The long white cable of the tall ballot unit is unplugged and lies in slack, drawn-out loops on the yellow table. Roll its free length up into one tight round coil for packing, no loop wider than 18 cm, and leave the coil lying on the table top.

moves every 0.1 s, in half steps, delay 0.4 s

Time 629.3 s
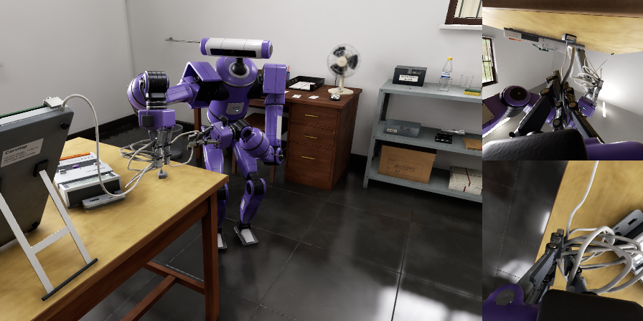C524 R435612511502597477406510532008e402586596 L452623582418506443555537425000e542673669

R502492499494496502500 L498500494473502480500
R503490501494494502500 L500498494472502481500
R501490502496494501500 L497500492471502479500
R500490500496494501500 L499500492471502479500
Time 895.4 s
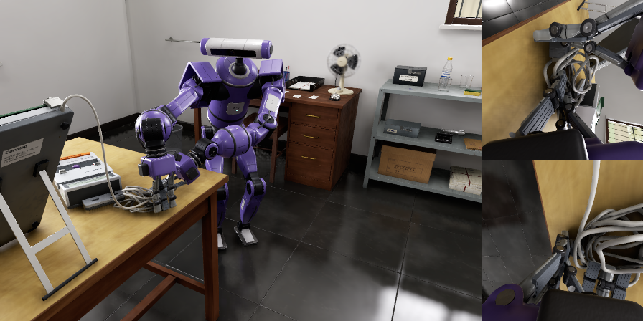C524 R440645495511598482436521574000e421601588 L428645515434544439468410470000e525616616

hold
hold
hold
hold
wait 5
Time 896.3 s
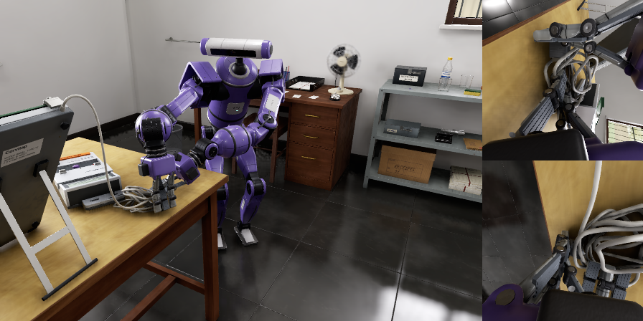C524 R440645495511598482436521574000e421601588 L428645515434544439468410470000e525616616

hold
hold
hold
hold
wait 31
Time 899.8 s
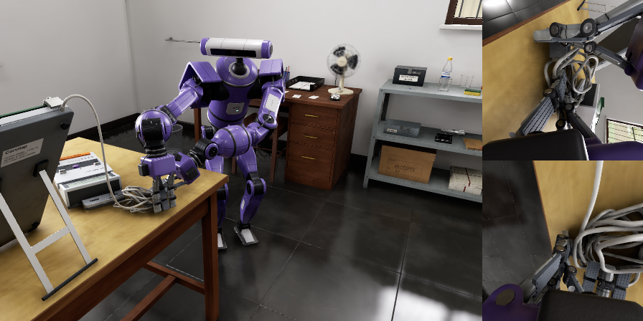C524 R440645495511598482436521574000e421601588 L428645515434544439468410470000e525616616

hold
hold
hold
hold
hold
